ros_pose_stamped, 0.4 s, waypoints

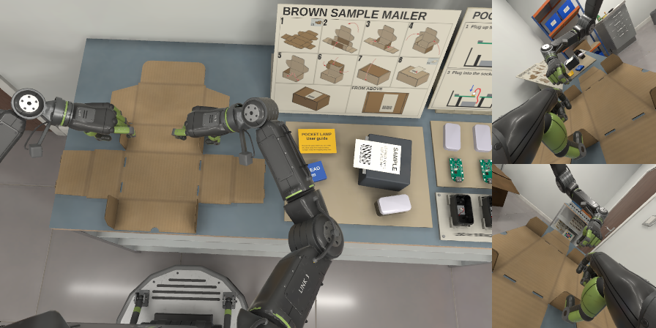R 525 -87 81, 2 31 -95, 2 95 31, 30, tips 16 16 107, 16 77 108, 6 43 74, -10 40 66, -21 39 60. L 527 99 82, 1 -32 -95, 1 95 -32, 30, tips 16 -16 107, 16 -78 107, 6 -43 74, -10 -40 66, -22 -39 60. Base. Camera 164 -228 1014, 31 1 -95, 3 -100 0
right_pose: {position: {x: 0.5252, y: -0.0875, z: 0.0806}, orientation: {x: 0.011, y: 0.987, z: 0.158, w: 0.007}}
right_gripper: {position: 0.0295}
right_thumb: {thumb_x: 0.0161, thumb_y: 0.0158, thumb_z: 0.1069}
right_index: {index_x: 0.0161, index_y: 0.0774, index_z: 0.1076}
right_middle: {middle_x: 0.0061, middle_y: 0.0432, middle_z: 0.0739}
right_ring: {ring_x: -0.0098, ring_y: 0.0400, ring_z: 0.0659}
right_little: {little_x: -0.0213, little_y: 0.0394, little_z: 0.0598}
left_pose: {position: {x: 0.5269, y: 0.0992, z: 0.0821}, orientation: {x: 0.006, y: 0.986, z: -0.164, w: 0.004}}
left_gripper: {position: 0.0300}
left_thumb: {thumb_x: 0.0160, thumb_y: -0.0157, thumb_z: 0.1070}
left_index: {index_x: 0.0159, index_y: -0.0779, index_z: 0.1071}
left_middle: {middle_x: 0.0061, middle_y: -0.0434, middle_z: 0.0739}
left_ring: {ring_x: -0.0097, ring_y: -0.0399, ring_z: 0.0663}
left_little: {little_x: -0.0216, little_y: -0.0392, little_z: 0.0595}
base: {forward: 0.0000, left: 0.0000, turn_left: 0.000}

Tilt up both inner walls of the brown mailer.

right_pose: {position: {x: 0.4737, y: -0.1701, z: 0.0680}, orientation: {x: 0.013, y: 0.995, z: 0.102, w: 0.003}}
right_gripper: {position: 0.0292}
right_thumb: {thumb_x: 0.0154, thumb_y: 0.0168, thumb_z: 0.1066}
right_middle: {middle_x: 0.0061, middle_y: 0.0433, middle_z: 0.0740}
right_ring: {ring_x: -0.0099, ring_y: 0.0400, ring_z: 0.0659}
right_little: {little_x: -0.0210, little_y: 0.0394, little_z: 0.0599}
left_pose: {position: {x: 0.4794, y: 0.1840, z: 0.0692}, orientation: {x: 0.009, y: 0.994, z: -0.109, w: 0.002}}
left_thumb: {thumb_x: 0.0163, thumb_y: -0.0157, thumb_z: 0.1066}
left_index: {index_x: 0.0162, index_y: -0.0788, index_z: 0.1076}
left_middle: {middle_x: 0.0061, middle_y: -0.0432, middle_z: 0.0740}
left_ring: {ring_x: -0.0098, ring_y: -0.0397, ring_z: 0.0663}
left_little: {little_x: -0.0211, little_y: -0.0395, little_z: 0.0596}
base: {forward: 0.0001, left: 0.0005, turn_left: 0.000}
